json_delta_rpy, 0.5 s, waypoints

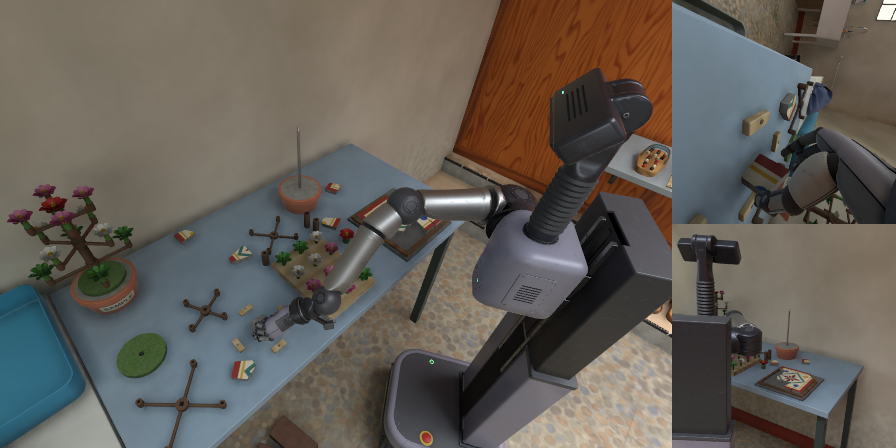R 617 194 39, 70 -29 -65, 38 92 -1, 34, tips 12 7 104, 13 72 105, 5 36 62, -8 33 55. Base. Camera 354 611 867, 15 -70 -69, -96 -26 5

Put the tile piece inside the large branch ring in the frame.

{"arm": {"position": {"x": 13.9, "y": -6.4, "z": -14.1}, "rotation": {"roll": -0.3, "pitch": -0.4, "yaw": 0.5}, "thumb": {"thumb_x": 0.0, "thumb_y": -0.3, "thumb_z": 0.0}, "index": {"index_x": -0.2, "index_y": 0.7, "index_z": 0.0}, "middle": {"middle_x": 0.0, "middle_y": 0.0, "middle_z": 0.1}, "ring": {"ring_x": -0.5, "ring_y": 0.1, "ring_z": -0.5}}, "base": {"forward": 0.1, "left": 0.1, "turn_left": 0.0}}
